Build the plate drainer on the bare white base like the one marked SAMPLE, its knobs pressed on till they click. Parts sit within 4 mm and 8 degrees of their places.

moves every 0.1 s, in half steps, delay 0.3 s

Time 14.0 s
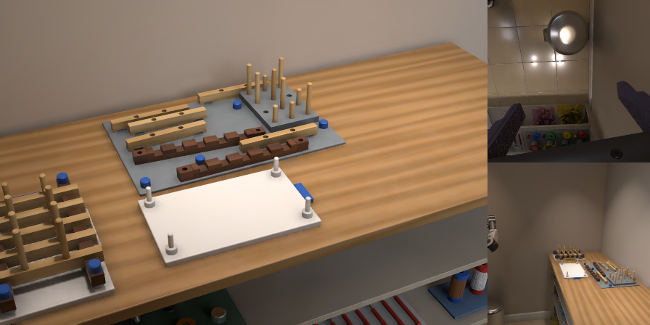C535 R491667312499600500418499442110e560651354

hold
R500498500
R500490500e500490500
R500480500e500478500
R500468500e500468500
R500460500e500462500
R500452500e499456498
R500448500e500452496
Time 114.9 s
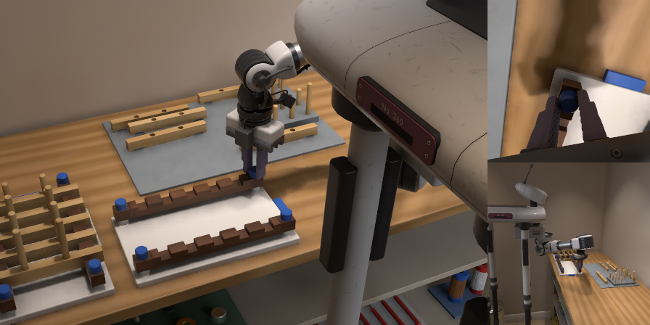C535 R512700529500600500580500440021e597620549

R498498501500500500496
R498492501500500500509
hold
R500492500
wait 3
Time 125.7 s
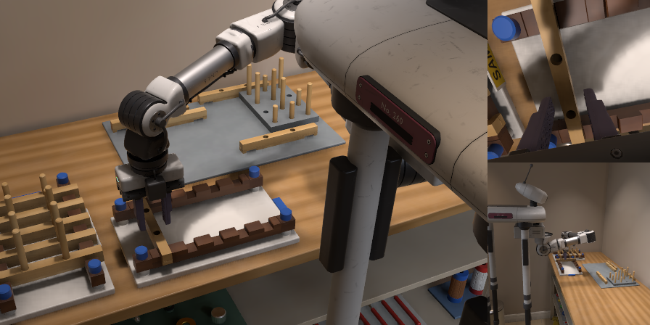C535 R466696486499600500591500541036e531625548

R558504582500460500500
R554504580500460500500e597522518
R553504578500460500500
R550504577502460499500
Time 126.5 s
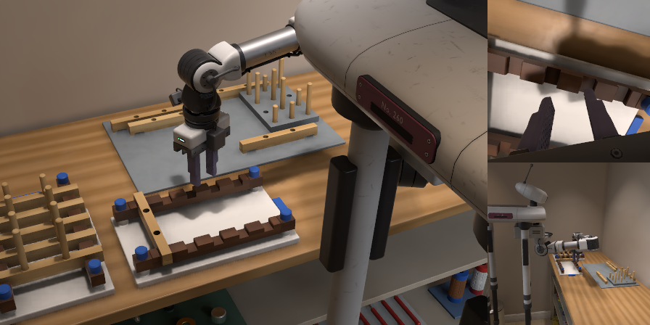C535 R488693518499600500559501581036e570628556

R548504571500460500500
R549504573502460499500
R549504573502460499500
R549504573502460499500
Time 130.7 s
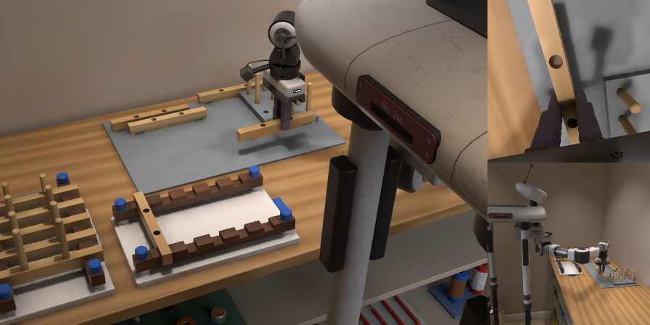C535 R527697574500600501453499588017e613638545

R453494431500460500500e466504517
R454498432498460501500
R454500432498462501500
R455500434500462500500
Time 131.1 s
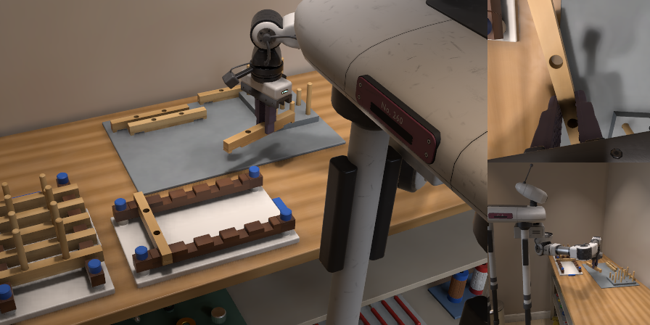C535 R516692559500600501431499572017e607635548

R458500434500462500500
R457500437500462500500
R457500437498462501500
R456498436497462499500
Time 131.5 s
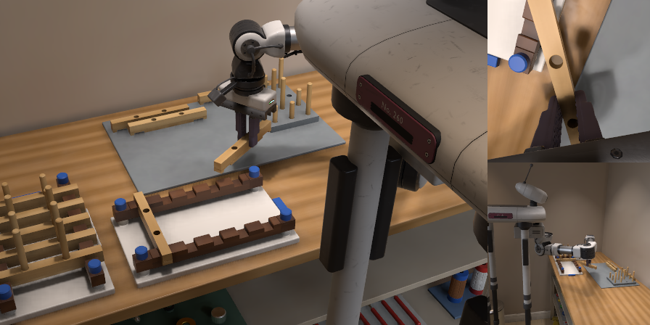C535 R507692545500600501414500550017e598635552

R458498434499462498500
R456500436500462500500
R456500436500462500500
R455500434498462501500
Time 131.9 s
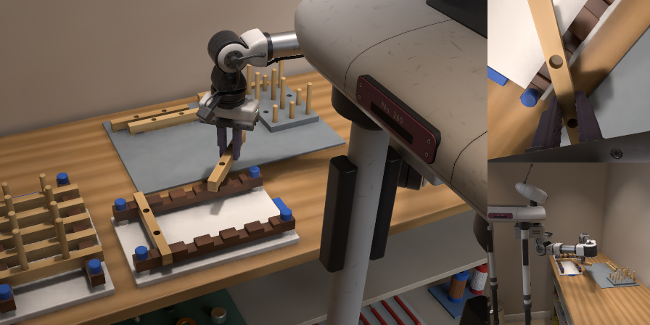C535 R498692532500600500403500525017e587635555

R456498431498462501500
R453500431498462501500
R451500427500460500500
R449502425500462500500
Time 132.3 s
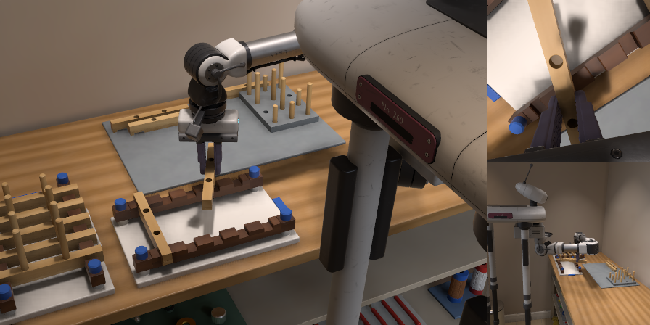C535 R488692519500600500400500498017e572635557

R453510431500468500500
R460520442500474500500
R475524461498482501500e457520492
R488522482e481518496
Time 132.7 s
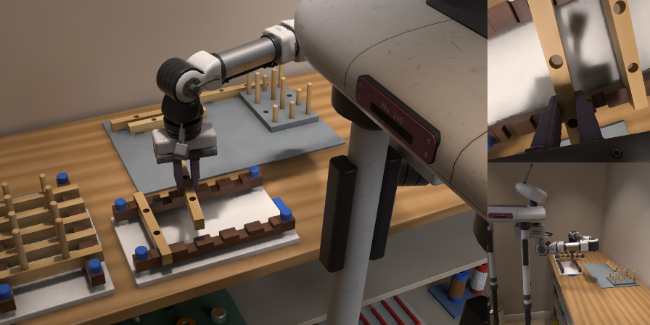C535 R478693504500600500404500471017e554634556

R497514495e494512499
Re500504500
hold
hold
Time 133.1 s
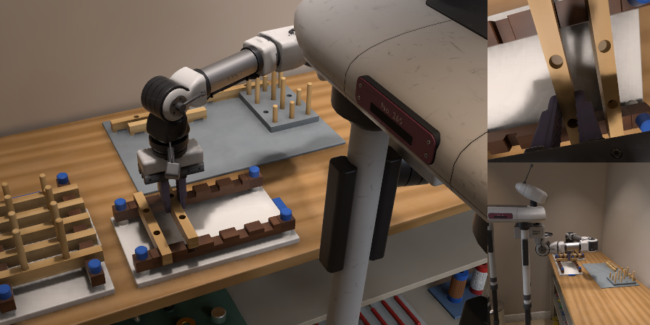C535 R474697497500600500408500461017e544637554

R500498500
hold
R500502500
R501508502502498499500
R501514502
R500518500
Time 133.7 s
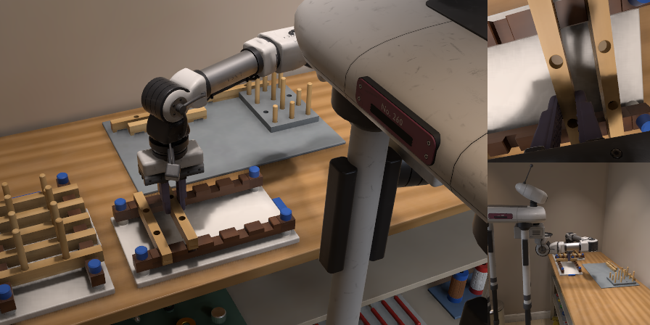C535 R474697497500600499408500461017e544638554

R500518500
R500514500
R500510500
hold
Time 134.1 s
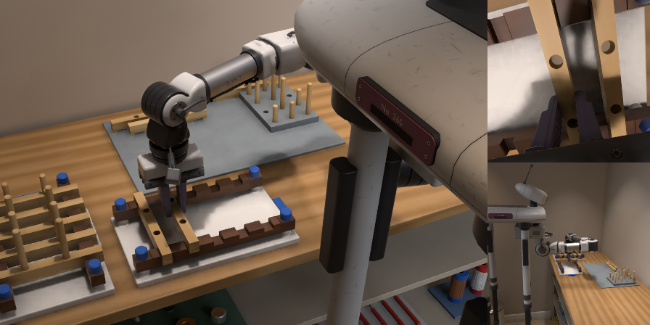C535 R474700497500600500408501460017e543639554

hold
R500502500500500500519
hold
hold
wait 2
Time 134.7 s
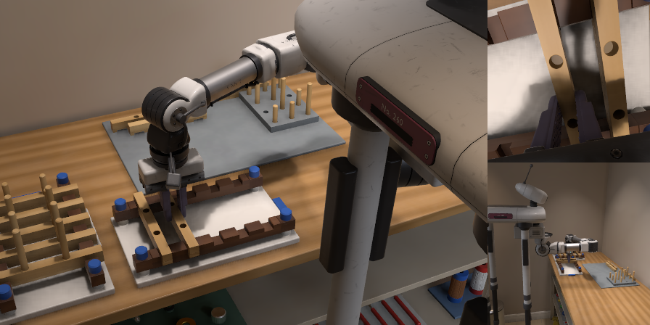C535 R474702497500600500408500460017e543640554

hold
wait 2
R500480500
R500462504500502500500
R501454523500508500500
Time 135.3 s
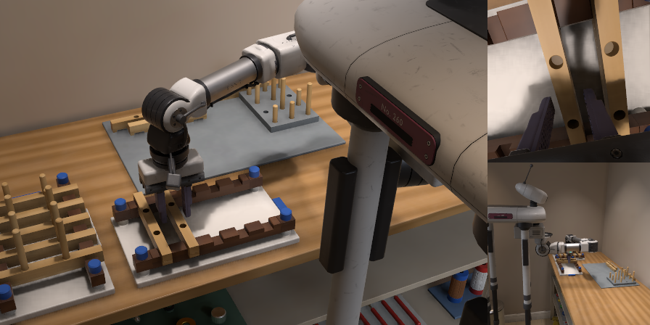C535 R474702497500600500408500460036e543640554

R502460547500516500500
R503474574500526500500
R503490593500534500500
R504500598500538500500
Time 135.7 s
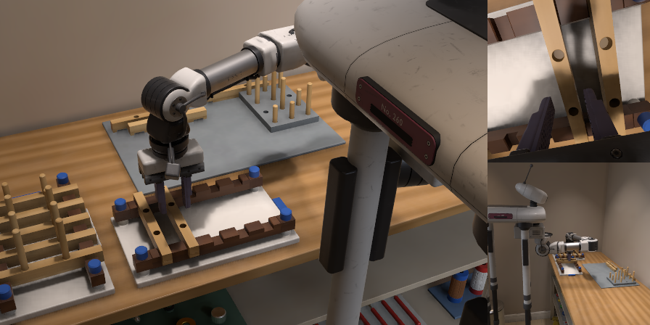C535 R474696499500600500407500462036e545637554

R502504596500538500500
R502504592500538500500
R503504589501540502500
R503504586503540501500e528508503
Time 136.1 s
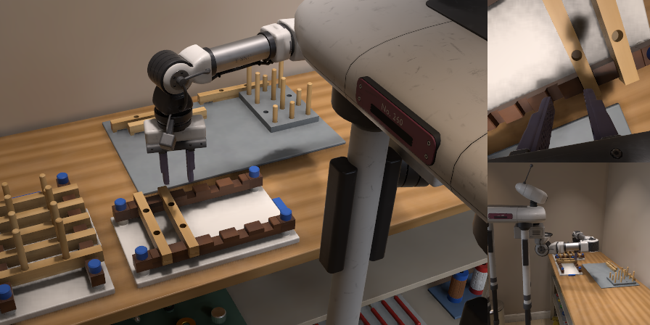C535 R474693516500600500401500483036e555635556

R502504584502538499500
R503504582500538500500
R503504582500538500500
R503504582500538500500
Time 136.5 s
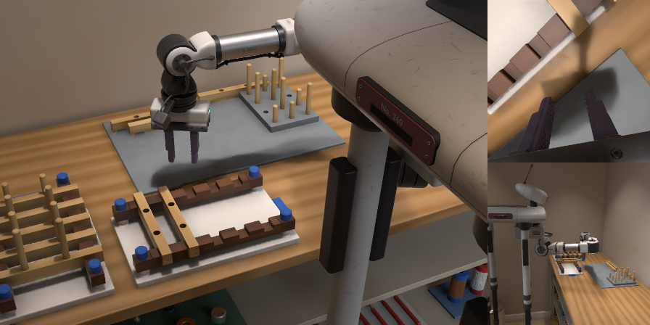C535 R475693534500600500401500512036e563636557

R503504582502538499500
R503504582503538501500
R502504584503538501500
R503504586501538502500
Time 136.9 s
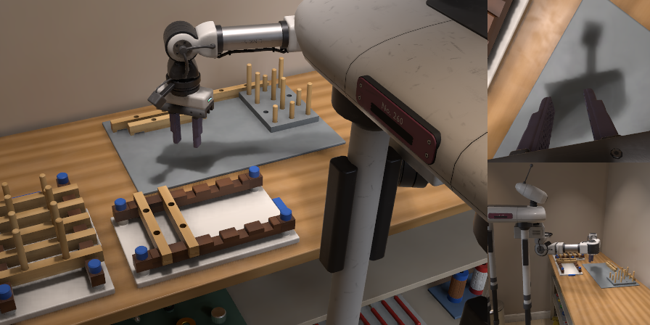C535 R476694552500600500408500538036e566637557

R502504584500538500500
R501504587500538500500
R502504592502538499500
R504506595503538501500
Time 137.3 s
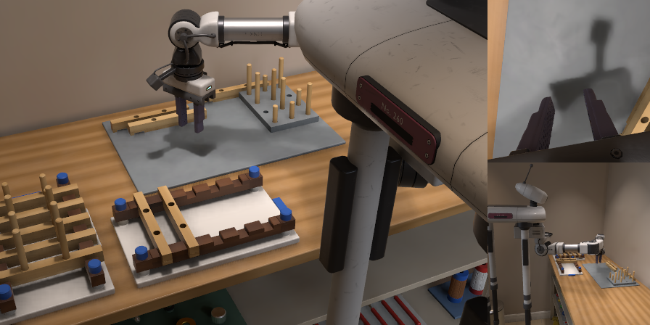C535 R476695569500600500421500562036e566637557

R502506596503538501500
R503514589500532500500
R502522573500526500500
R500528545503516501500
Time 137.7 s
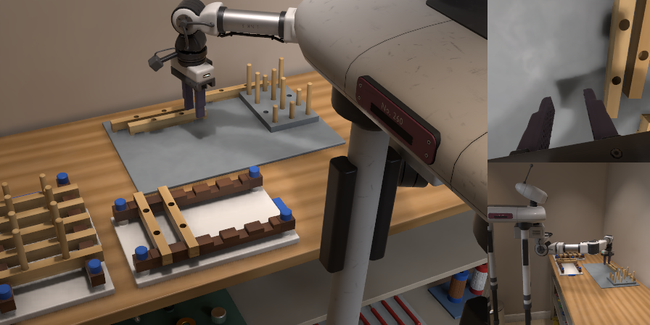C535 R477696588500600500441500581036e562638557

R500524522503506501500
R499514506
R499504503500500500500
R500500500
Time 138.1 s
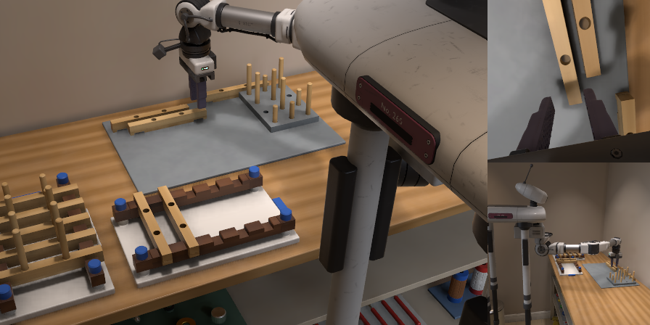C535 R478700603500600500458500591036e555640557

hold
R500502500
R500514500
R500526500
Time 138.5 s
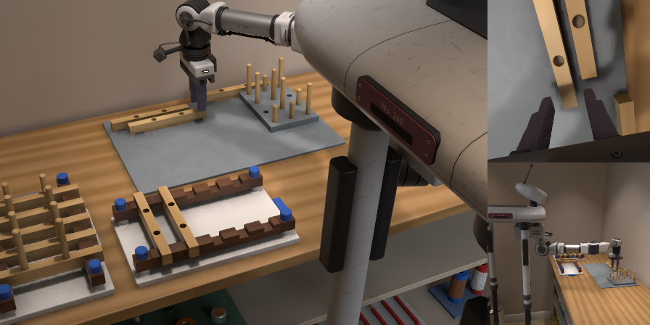C535 R478702604500600500458500591036e555641556

R500526500
R500518500
R500508500
hold
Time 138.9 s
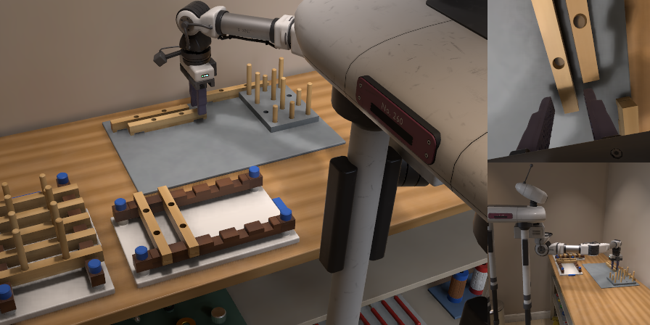C535 R478705604500600500458500591036e555643557

hold
R500500500500500500464
hold
hold
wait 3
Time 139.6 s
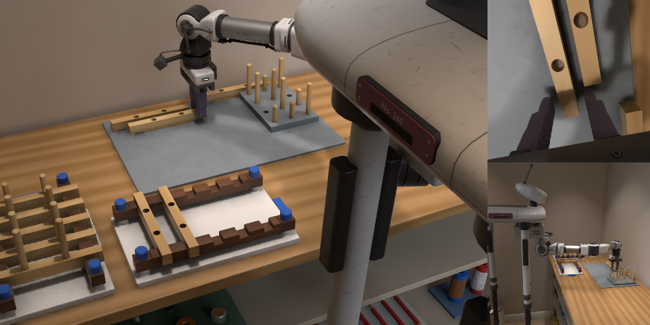C535 R478706604500600500458500591036e555644557

hold
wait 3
R500486500
R501470497
R500444486500494500500
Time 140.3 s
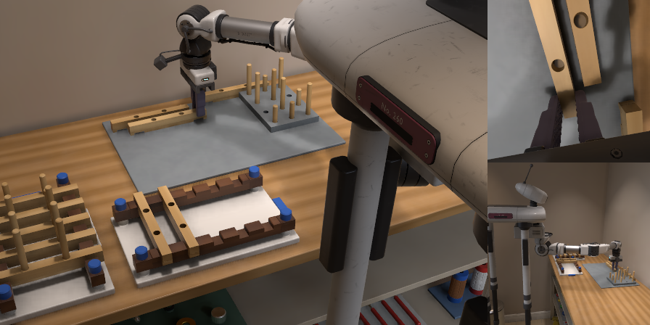C535 R478706604500600500458500591017e555644557

R501430468500486500500
R500434445500476500500
R502450425500468500500
R502470418498462501500
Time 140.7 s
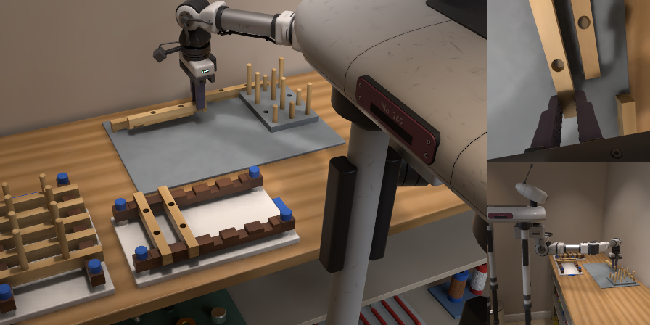C535 R478699602500600501456499590017e556641557

R501482421498462501500
R502492425497462499500
R500496426499460498500
R501498428500460500500
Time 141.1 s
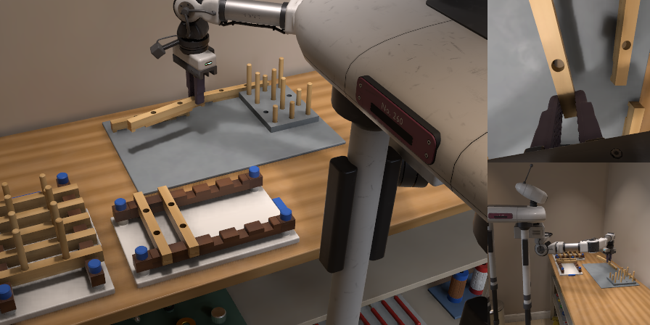C535 R478689587499600501436499577017e563634557

R502498430498462501500e513506501
R502500432497462499500e510506501
R502500432499462498500e506508501
R502500432500462500500e503504501
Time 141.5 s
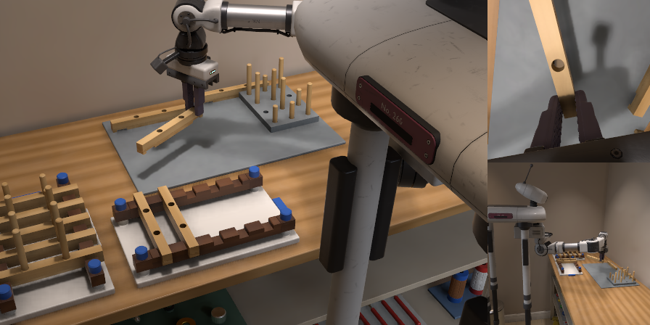C535 R478689572500600502417499556017e567633557

R502498432500462500500e500500500
R502500432498462501500
R502500432498462501500
R500500431499462498500
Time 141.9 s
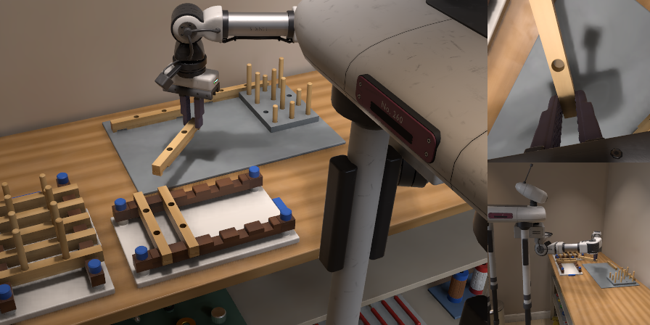C535 R478689558500600501405499532017e569634557

R499498429499460498500
R501498428500460500500
R502500425498462501500
R502504422500462500500
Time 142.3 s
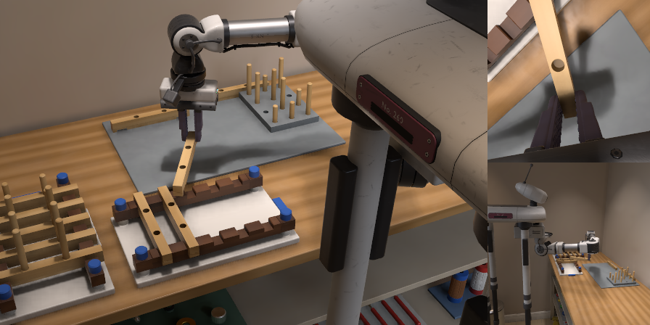C535 R478689543500600501400500504017e568634557

R501508421499462498500
R500518426499466498500
R500528438498474501500
R501530461498484501500
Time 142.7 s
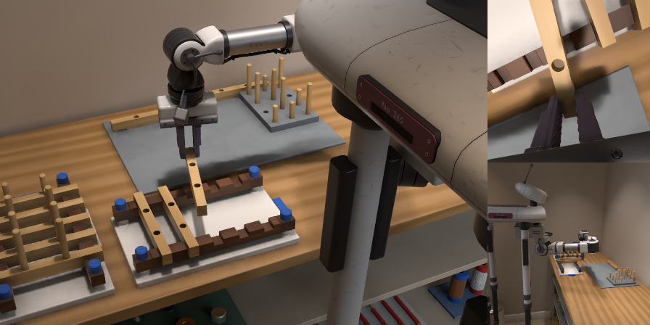C535 R479689528499600501403500476017e565634557

R500524481
R501514494
R502506499500500500500
hold
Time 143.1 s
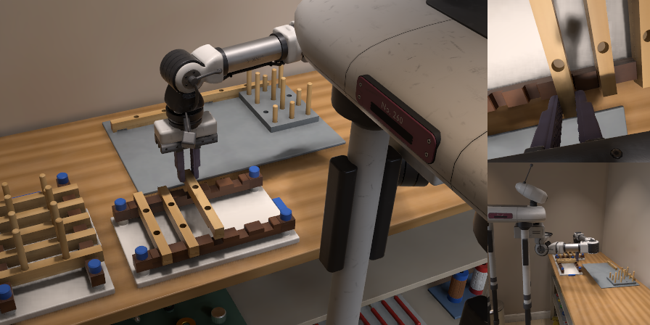C535 R479694517499600501408500461017e560637557

hold
R498504501
R498510501
R498516501
R500518500
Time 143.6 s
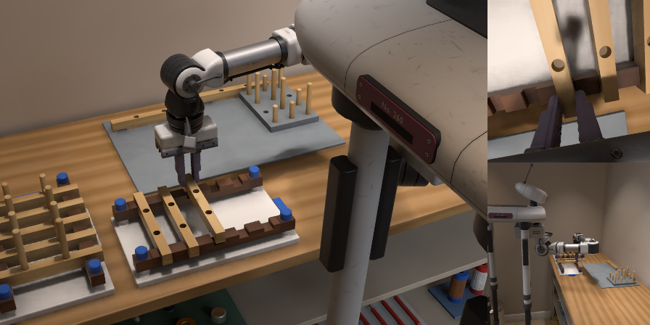C535 R479696517499600501408500461017e560637557

R500516500
R500512500
R500506500
hold
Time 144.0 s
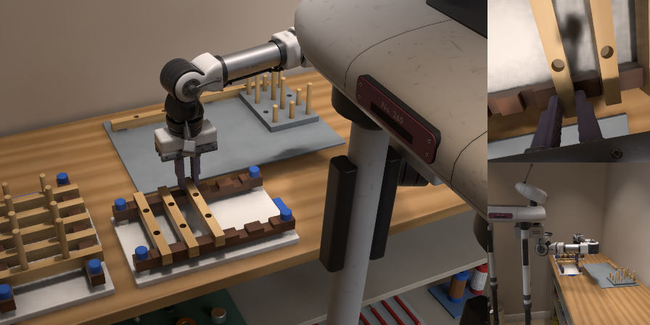C535 R479699517500600501408500461017e560639557

hold
R500502500500500500519
hold
hold
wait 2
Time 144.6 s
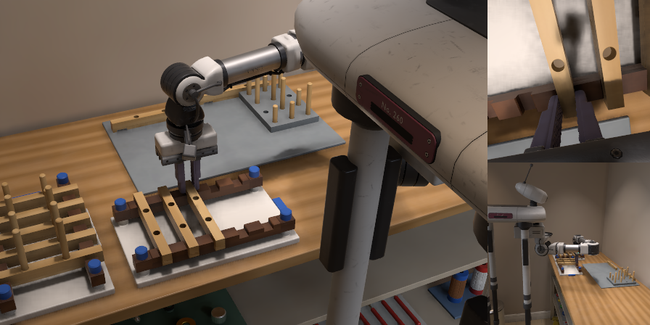C535 R479700517499600501408500461017e560640557

hold
hold
hold
R500488500
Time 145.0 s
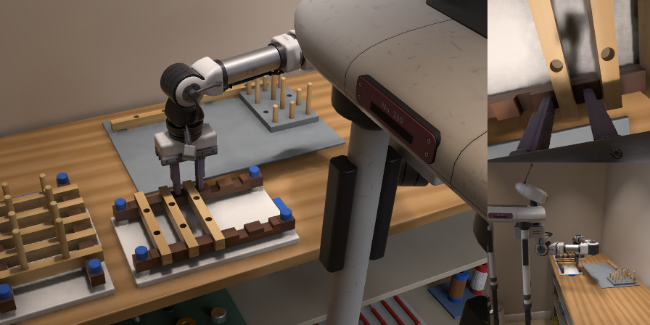C535 R479700517499600501408500461036e560640557

R500476504
R497466521500508500500
R490464540500516500500
R485474562500526500500
R482490576500534500500
R482502579500538500500
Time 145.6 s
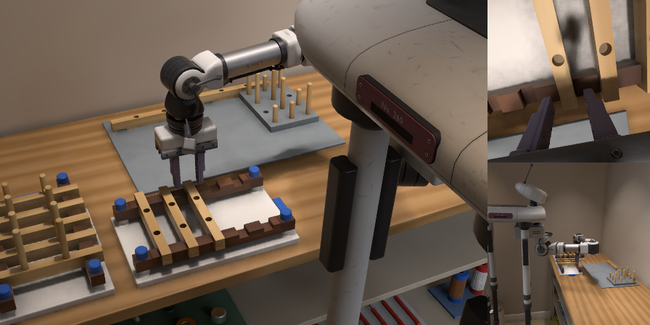C535 R478696518499600501407500462036e560638557

R482506576500538500500
R483504573502538499500
R483506570502538499500
R484506567500538500500e496510500
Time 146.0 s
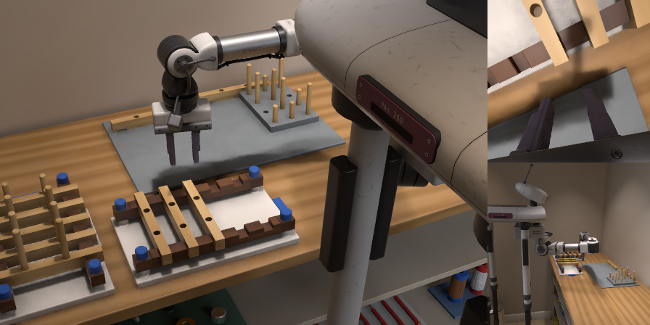C535 R475693532500600500401500484036e562636557

R485506565500538500500
R485504565501538502500
R483504566501538502500
R484506567501538502500
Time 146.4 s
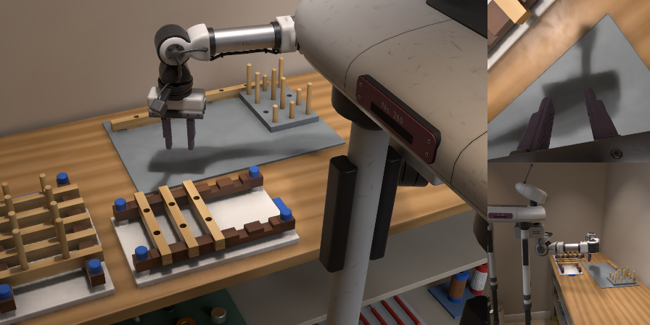C535 R472694547500600500401500511036e561637557

R486506566502538499500
R485506565502538499500
R485504565500536500500
R484504567501538502500
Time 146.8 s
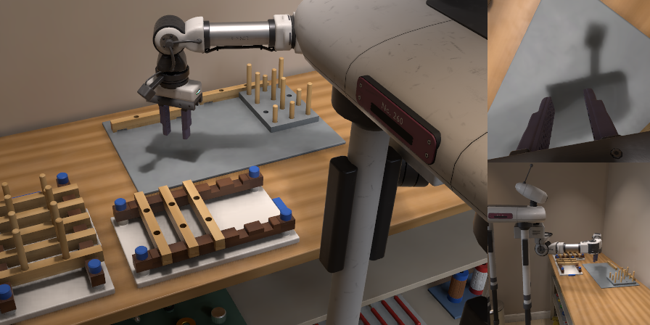C535 R469695561500600500407500538036e559638557

R484506567501538502500
R483506570500538500500
R482506571500536500500
R482506576502538499500
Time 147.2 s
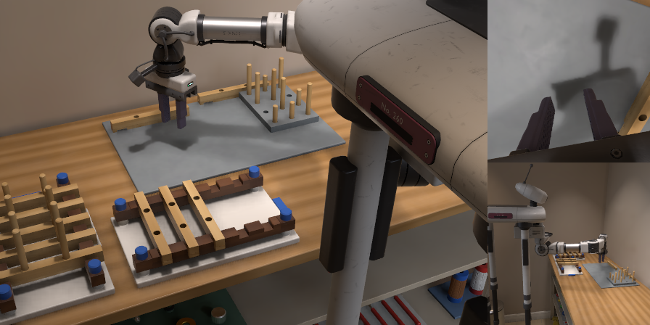C535 R466696575500600500421500561036e554638556

R482508576503536501500
R483512570503532501500
R485516562501526502500
R489518543500518500500
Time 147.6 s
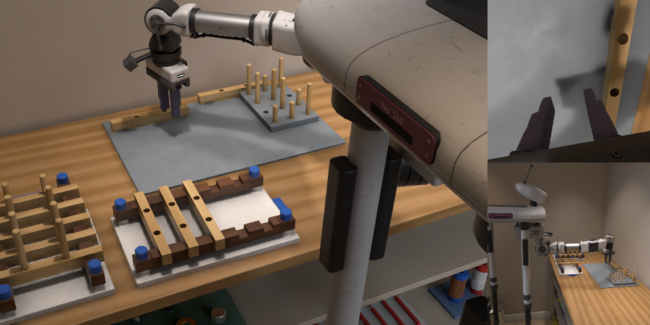C535 R462697590500600500440500580036e545639554

R494518523500510500500
R498512508
hold
hold
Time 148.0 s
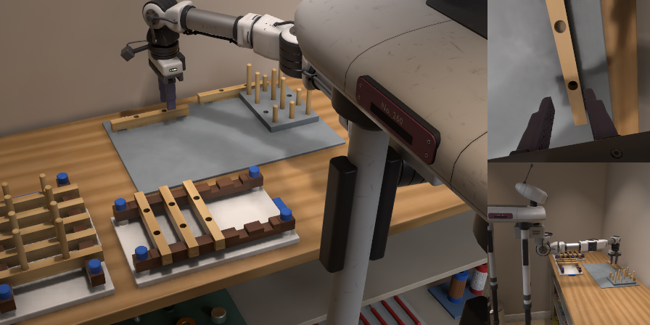C535 R459700602500600500457500590036e534642551

hold
R497518499
R497534499
R499536498
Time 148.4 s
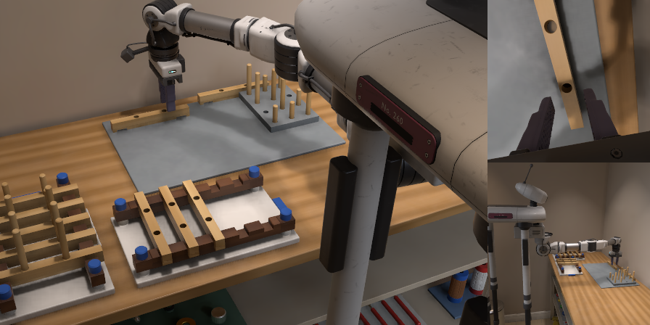C535 R459702603500600500458500591036e532643550

R500524500
hold
R500504500
hold
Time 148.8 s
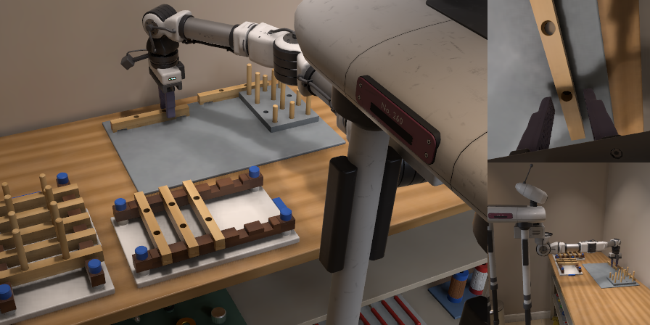C535 R459707603500600500458500591036e532645550

R500500500501500502464
hold
hold
hold
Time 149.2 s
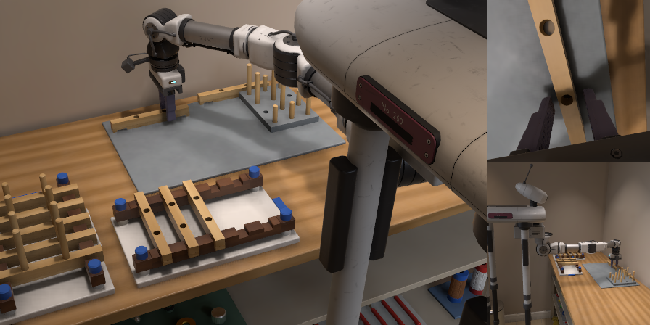C535 R459708603500600500458500591036e532646550

R500500500
hold
hold
hold
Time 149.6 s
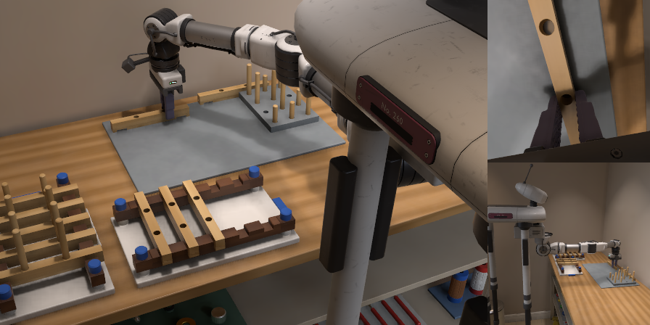C535 R459708603499600500458499591017e533646551

R500486500
R501470497
R506446484500494500500
R515434464500486500500
R524440442500474500500
R531458423499466498500
R534476416499462498500
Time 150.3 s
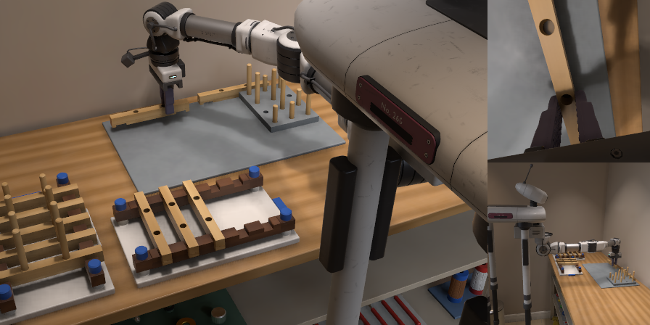C535 R459703602499600501457499590017e535643551

R532486417497460499500
R532494420497460499500
R529496424497460499500
R529496427498462501500
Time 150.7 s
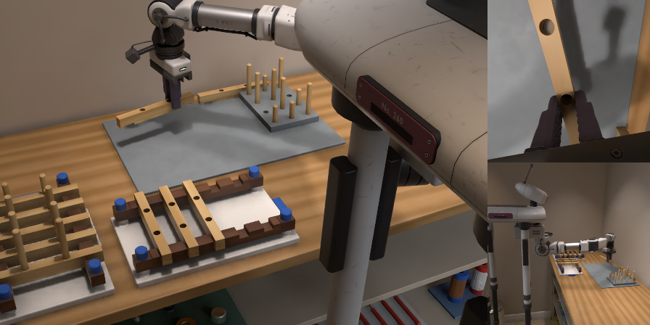C535 R465693588500600502439499579017e550637555

R529496427498462501500e538502504
R527496428499460498500e537504502
R528496429499460498500
R527496430499462498500
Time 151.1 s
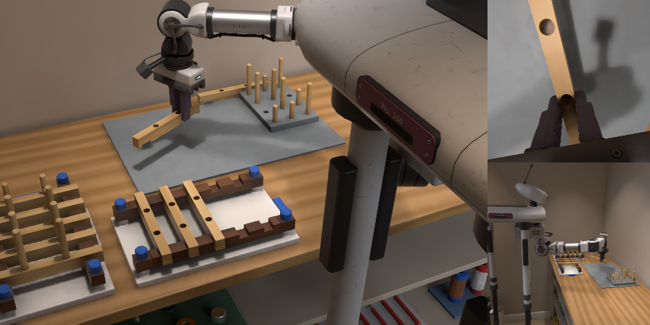C535 R471692572499600501419499559017e560635557

R528496429497462499500
R528494429498460501500
R528494429500460500500
R528496429500462500500
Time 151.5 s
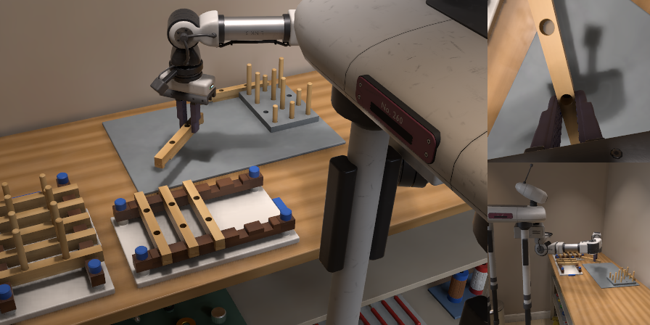C535 R477691557500600501406499534017e567635557

R527496428499462498500
R529496427497462499500
R531496423499462498500
R533500419499462498500
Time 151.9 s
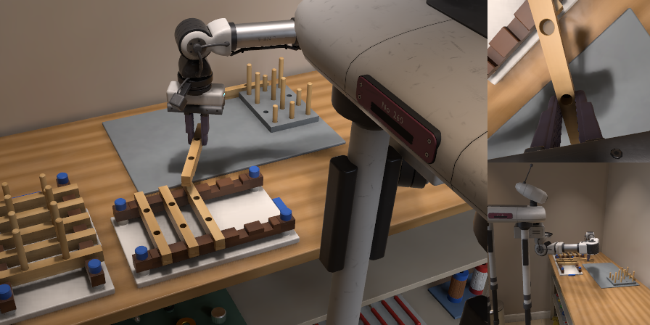C535 R483690542499600501400499506017e572635557

R532506417500462500500
R529520427498468501500
R523532440497476499500e498526504
R514534462497486499500
